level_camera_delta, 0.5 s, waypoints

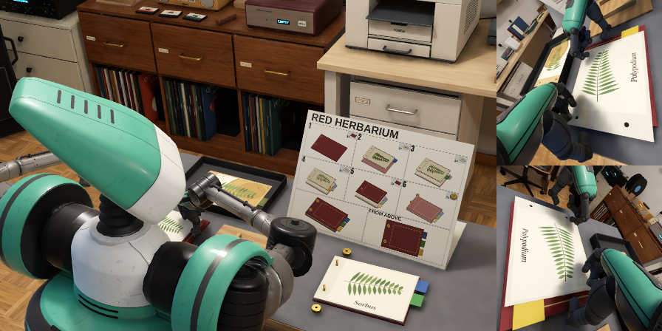R -229 1120 1383, -3 100 4, -43 -5 90, 30, tips 16 16 107, 16 78 108, 6 44 75, -10 40 66, -22 39 60. L -389 1118 1472, 4 100 0, -99 4 -11, 29, tips 16 -16 107, 16 -78 107, 6 -44 74, -10 -40 66, -22 -39 59. Base. Camera 1131, -4 56 83, 100 7 0

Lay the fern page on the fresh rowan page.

R500510500500500500500t500500500m500500500r500500500l500500500 L499511500500500500499t500501500i500501500m500500500r500500500l500500500
